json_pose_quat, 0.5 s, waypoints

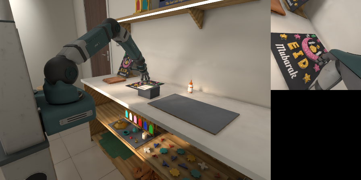R 727 247 45, 2 -4 -100, 92 38 0, 96, tips 15 -9 124, 21 103 125, 4 104 125. Base. Camera -72 -582 379, 61 73 -32, 76 -65 -2
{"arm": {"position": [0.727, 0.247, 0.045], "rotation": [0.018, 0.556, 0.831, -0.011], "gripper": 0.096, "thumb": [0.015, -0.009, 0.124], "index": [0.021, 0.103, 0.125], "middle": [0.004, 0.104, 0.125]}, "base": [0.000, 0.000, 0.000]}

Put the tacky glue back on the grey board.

{"arm": {"position": [0.741, 0.203, 0.126], "rotation": [-0.014, 0.668, 0.739, 0.089], "gripper": 0.068, "thumb": [0.015, 0.009, 0.125], "index": [0.021, 0.091, 0.126], "middle": [0.004, 0.092, 0.125]}}
